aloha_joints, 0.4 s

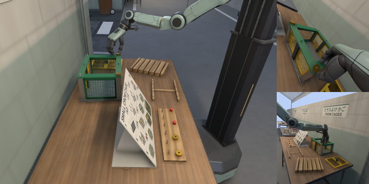R joints 48 44 50 36 -75 -64, 645 -439 198, 6 1 -100, 98 21 6, 36, tips 19 29 149, 30 84 150, 8 84 149, -13 49 80. Torso joints 744. Base. Camera 1057 838 737, -35 -76 -55, -91 41 3
[0.840, 0.772, 0.870, 0.624, -1.304, -1.119, 0.31, 0.019, 0.029, 0.149, 0.030, 0.084, 0.150, 0.008, 0.084, 0.149, -0.013, 0.049, 0.080, 0.744, 0.000, 0.000, 0.000]

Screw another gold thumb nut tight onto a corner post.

[0.823, 0.728, 0.968, 0.559, -1.368, -1.059, 0.32, 0.019, 0.028, 0.149, 0.030, 0.085, 0.150, 0.008, 0.084, 0.149, -0.013, 0.049, 0.080, 0.744, 0.000, 0.000, 0.000]
